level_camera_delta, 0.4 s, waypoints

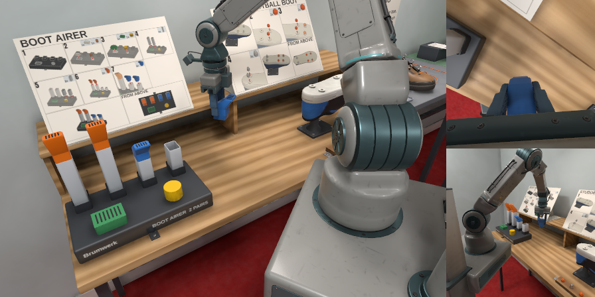R -36 406 824, 1 100 0, 38 -1 92, 37. Base. Camera 603, -3 56 83, 100 5 0

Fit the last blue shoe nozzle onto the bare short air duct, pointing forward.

R392484414500553500491 B500500500
